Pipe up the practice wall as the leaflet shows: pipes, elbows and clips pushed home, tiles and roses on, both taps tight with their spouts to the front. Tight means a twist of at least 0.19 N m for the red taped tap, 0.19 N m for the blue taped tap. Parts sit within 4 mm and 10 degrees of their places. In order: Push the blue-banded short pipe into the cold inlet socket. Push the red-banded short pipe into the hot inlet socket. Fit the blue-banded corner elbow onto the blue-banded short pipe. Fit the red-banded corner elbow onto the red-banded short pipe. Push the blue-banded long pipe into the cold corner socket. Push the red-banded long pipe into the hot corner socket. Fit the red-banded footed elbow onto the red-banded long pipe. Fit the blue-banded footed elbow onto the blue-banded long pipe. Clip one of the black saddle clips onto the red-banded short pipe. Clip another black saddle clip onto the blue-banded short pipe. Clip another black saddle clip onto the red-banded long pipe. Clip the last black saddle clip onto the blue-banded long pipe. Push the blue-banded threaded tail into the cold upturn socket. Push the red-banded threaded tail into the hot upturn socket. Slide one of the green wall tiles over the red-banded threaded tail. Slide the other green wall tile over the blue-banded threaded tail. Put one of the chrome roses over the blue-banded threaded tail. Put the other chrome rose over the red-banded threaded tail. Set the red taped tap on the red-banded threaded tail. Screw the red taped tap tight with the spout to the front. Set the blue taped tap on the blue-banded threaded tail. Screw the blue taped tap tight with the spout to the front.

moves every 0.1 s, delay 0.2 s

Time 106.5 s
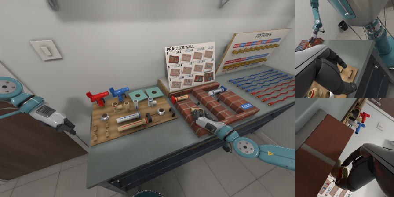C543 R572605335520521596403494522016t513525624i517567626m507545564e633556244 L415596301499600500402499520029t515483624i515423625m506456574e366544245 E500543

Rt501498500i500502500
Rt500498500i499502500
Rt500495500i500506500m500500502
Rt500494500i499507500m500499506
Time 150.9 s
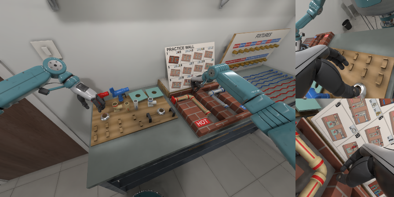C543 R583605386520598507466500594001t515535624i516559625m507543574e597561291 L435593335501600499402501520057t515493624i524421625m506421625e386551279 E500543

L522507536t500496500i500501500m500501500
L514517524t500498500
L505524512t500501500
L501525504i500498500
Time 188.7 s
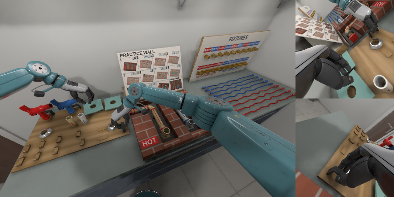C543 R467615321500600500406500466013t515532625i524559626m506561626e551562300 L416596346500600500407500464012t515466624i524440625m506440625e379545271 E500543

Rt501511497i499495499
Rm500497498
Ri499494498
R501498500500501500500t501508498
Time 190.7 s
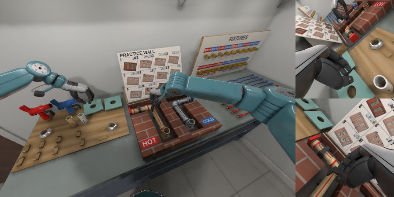C543 R513600346499600499459500591012t515532624i524558626m507560625e592551296 L416596346500600500407500464012t515466624i524440625m506440625e379545271 E500543

R541500521500538499500
R540501521500538499500
R540501521500538499500
R540500521500538500500e488498506
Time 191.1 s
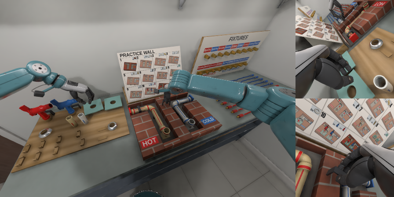C543 R531600355499600500514500599012t515532625i524558626m506560626e593551296 L416596346500600500407500464012t515466624i524440625m506440625e379545271 E500543

R540500521500538500500e485497507
R539500521500538499500e481498508
R538501520500537499500e478499508
R534502519500533500500e476498508
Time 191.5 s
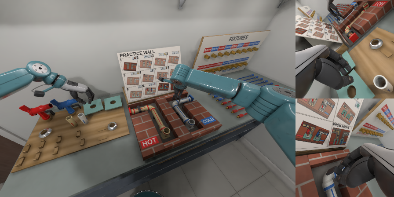C543 R548600364499600500565500576012t515532625i524558626m506560626e589551297 L416596346500600500407500464012t515466624i524440625m506440625e379545271 E500543

R524506513500523500500
R513511506500513500500
R505509502
hold
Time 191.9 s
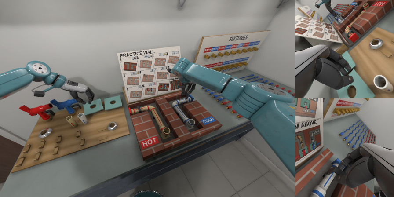C543 R562601372499600500592500539012t515532625i524558626m506560626e580550300 L416596346500600500407500464012t515466624i524440625m506440625e379545271 E500543

R499501500500500499500
hold
hold
R500507501500504499500t502511497i499494498m500496498
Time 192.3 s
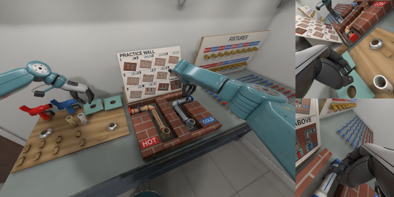C543 R563603372500600500594500534012t515532625i524558626m506560626e578551301 L416596346500600500407500464012t515466624i524440625m506440625e379545271 E500543

R500513501499507497500t503517494i498491497m500493497
R499515501499505497500t503521492i498489496m500492496
R499514501i498488496m500491496
R500513500
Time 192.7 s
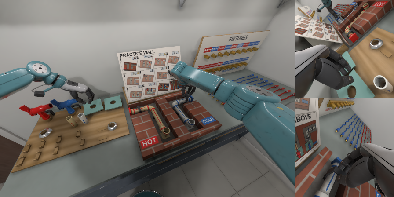C543 R563606372502600500596498529011t516533624i524558626m506560625e574553301 L416596346500600500407500464012t515466624i524440625m506440625e378545271 E500543

R500512500t502515495i498491497m499493497
R500508500t501505499i499497499m499498499
R500504500t500499500i500501500m500501500
Rt500499500i500501500m500502500
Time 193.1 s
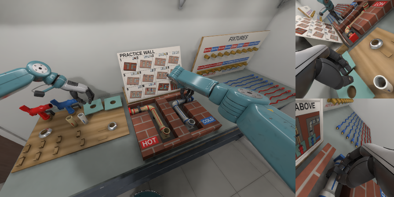C543 R563612373503600499596497528010t516533624i525558626m507560625e571555301 L416596346500600500407500464012t515466624i524440625m506440625e379545271 E500543

R500500500t500498500i500502500m500502500
R499495500t500498500i500502500m500502500
R499490500t499500500i499497499m500497500
R499492500m500495500
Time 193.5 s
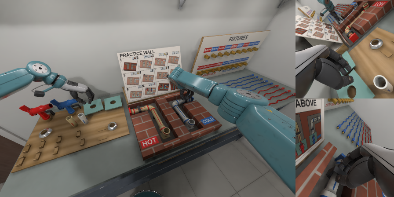C543 R563613373503600499596497528015t516532624i525561626m506562625e571556301 L416596346500600500407500464012t515466624i524440625m506440625e379545271 E500543

R500498500499501500500m500494500
Rm500494500
Rm500494500
Rm500494500
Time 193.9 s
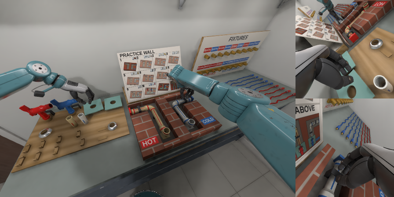C543 R563610372503600499596497528011t515531624i524558625m506558626e571555301 L416596346500600500407500464012t515466624i524440625m506440625e379545271 E500543

R500501500t501505499i500497500m500498499
R500505500t501513497i499493498m500496497
R500508500t500505500i500496500m500499500
R500506500t500502501i500496500
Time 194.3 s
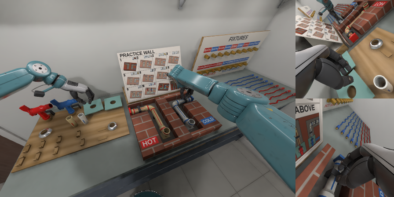C543 R563610373503600499596497527007t515533624i524557625m506552625e571555301 L416596346500600500407500464012t515466624i524440625m506440625e379545271 E500543

Rt500498501i500502501m500501501
Rt501508498i499497499m500497499
Rt501515494i499493497m499493497
R499502499t502517493i498491496m499492496
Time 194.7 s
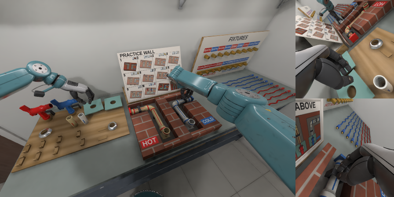C543 R563611373504600499596497527000t515539624i523552625m506549624e570555302 L416596346500600500407500464012t515466624i524440625m506440625e379545272 E500543

R499493499
R499483500500499501500i498491496
R500476500t500508497i499496498m500500499
R500479500t499497500i500503500m501508501
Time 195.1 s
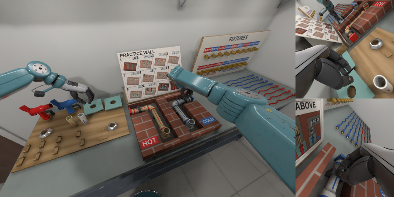C543 R563611372503600498596497527000t517543623i523552625m505546623e571555301 L416597346500600500407500464012t515466624i524440625m506440625e379545271 E500543

R500489500t499490502i501508501m501513502
Ri501507501m501512502
R500499500
Ri500502500
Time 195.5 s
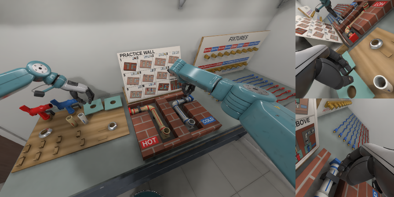C543 R563603373503600499596498528000t516541623i523555625m506553624e573552302 L416596346500600500407500464012t515466624i524440625m506440625e379545271 E500543

R500500500
hold
Lt500502501i500498501m500501499
Lt499511503i499487503m499507494
Lt500527502i499471502m499518476
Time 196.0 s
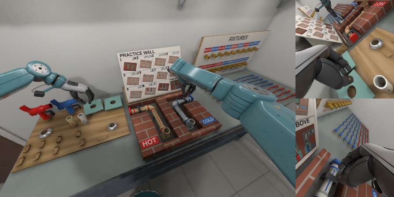C543 R563603372503600499596498528011t516534624i524560625m507560625e573551302 L416596346500600500407500464012t515466624i524440625m506440625e379545271 E500543

Lt500537499i496464499m500516460
Lt500534496i493469495m501507461
Lt500521496m501500477
Li496494498
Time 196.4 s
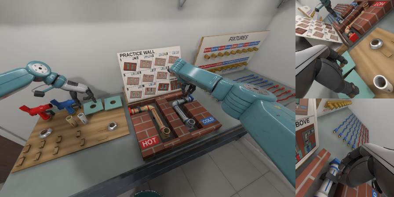C543 R563603372503600499596498528011t516534624i524560625m507560625e573552302 L416596346500600500407500464051t515497626i521405627m505458591e379545271 E500543

Lm500499496
Li499497499
hold
hold
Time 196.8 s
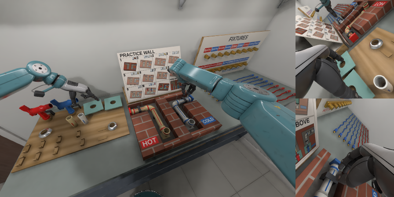C543 R563603372503600499596498528011t516534624i524560625m507560625e573552302 L416596346500600500407500464071t515512623i516395624m506457575e379545271 E500543

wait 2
L495498505503487507500t501490501i500504501
L490497510505474513500t500484502i499509502
L488495512507468515500t500484501i500512501
L489495513507466515500t500486500i500513500e497486496
L489495514507465515500t500488500i500511500
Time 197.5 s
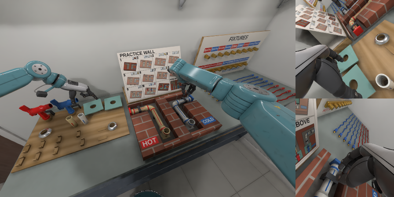C543 R563603372503600499596498528011t516534624i524560625m507560625e573552302 L413596348490600503415493448061t515503624i515399625m506456574e377543269 E500543

L489495514507465516500t500488500i500512500
L488496514507465517500t500488500i500512500
L487496515507465517500t500490500i500511500
L487496516507465516500t500492500i500512500
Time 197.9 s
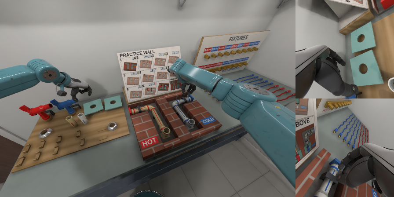C543 R563603372503600499596498528011t516534624i524560625m507560625e573552302 L407594354467594501454485413036t515487624i515415626m506456574e377539270 E500543

L487497516507465517500t500500499i500503500
L487497515507465517500t501493498i501510498m500500498e537500536
L488498514506467516500t500498500i500504500m500501500e540501533
L490504511503474513500m500500501e538505528
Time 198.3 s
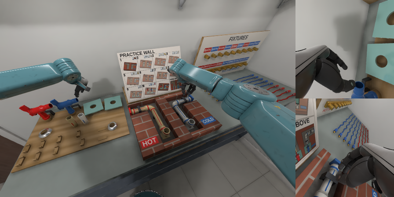C543 R563603372503600499596498528011t516534624i524560625m507560625e573551302 L401592360448584488506490401020t515477624i515428626m506456574e387538281 E500543

L493513507500482509500t500499500i500502500m500500501
L496527503499491505500t501490498i501511497m500500497
L498538500t500500501i500499500m500499500
L494536496500500500500i499496501m500500501
